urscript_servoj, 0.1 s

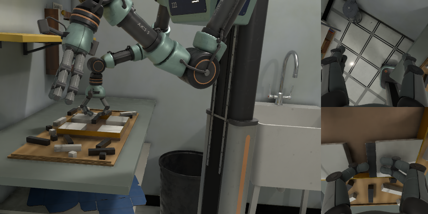R joints -21 40 94 39 -72 31, 308 -448 48, 1 0 -100, 88 -47 1, 22, tips 0 -20 129, 12 19 130, -12 19 130. L joints 16 -7 110 -17 -104 83, 545 243 289, 36 16 -92, 3 -99 -16, 126, tips 0 75 145, 12 -74 147, -12 -74 147. Torso joints 912. Base. Camera 614 866 410, -43 -88 -22, -90 42 6
servoj([-0.3638, 0.6943, 1.6466, 0.6759, -1.2567, 0.5377]) # right
rq_move(211) # right
set_thumb([0.000, -0.020, 0.129]) # right
set_index([0.012, 0.019, 0.130]) # right
set_middle([-0.012, 0.019, 0.130]) # right
servoj([0.2826, -0.1258, 1.9204, -0.2922, -1.8183, 1.4557]) # left
rq_move(0) # left
set_thumb([0.000, 0.075, 0.145]) # left
set_index([0.012, -0.074, 0.147]) # left
set_middle([-0.012, -0.074, 0.147]) # left
set_torso([0.912])
set_base([0.000, 0.000, 0.0000])

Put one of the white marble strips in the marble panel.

servoj([-0.2705, 0.6850, 1.5914, 0.6840, -1.3171, 0.5082]) # right
rq_move(212) # right
set_middle([-0.012, 0.018, 0.130]) # right
servoj([0.2841, -0.1255, 1.9177, -0.2918, -1.8176, 1.4562]) # left
set_base([0.000, 0.000, -0.0001])
